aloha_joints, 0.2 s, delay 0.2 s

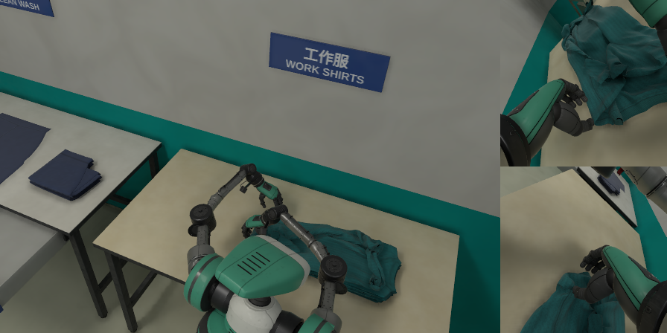R joints 110 -12 -88 62 109 -61 -29, 459 269 874, 0 -3 -100, -14 99 -3, 43, tips 15 18 124, 21 76 125, 4 76 125, -12 77 122, -28 78 109. L joints 102 47 -78 51 120 -82 -76, 657 315 873, 7 -5 -100, -22 97 -6, 38, tips 15 -20 124, 21 -73 125, 4 -73 125, -12 -74 121, -28 -76 109. Torso joints 135. Base. Camera -575 -413 2336, 63 43 -65, 58 -81 2
[1.789, 0.821, -1.355, 0.882, 2.097, -1.438, -1.329, 0.39, 0.015, -0.020, 0.124, 0.021, -0.073, 0.125, 0.004, -0.073, 0.125, -0.012, -0.074, 0.121, -0.028, -0.076, 0.109, 1.911, -0.208, -1.544, 1.074, 1.902, -1.062, -0.498, 0.45, 0.015, 0.018, 0.124, 0.021, 0.076, 0.125, 0.004, 0.076, 0.125, -0.012, 0.077, 0.122, -0.028, 0.078, 0.109, 0.135, 0.000, 0.000, 0.000]

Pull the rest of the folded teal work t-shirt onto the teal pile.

[1.771, 0.820, -1.350, 0.868, 2.100, -1.439, -1.347, 0.39, 0.015, -0.021, 0.124, 0.021, -0.073, 0.125, 0.004, -0.074, 0.125, -0.012, -0.074, 0.121, -0.028, -0.076, 0.109, 1.895, -0.222, -1.551, 1.059, 1.891, -1.058, -0.510, 0.45, 0.015, 0.017, 0.124, 0.021, 0.076, 0.125, 0.004, 0.075, 0.125, -0.012, 0.076, 0.122, -0.028, 0.078, 0.109, 0.135, 0.000, 0.000, 0.000]
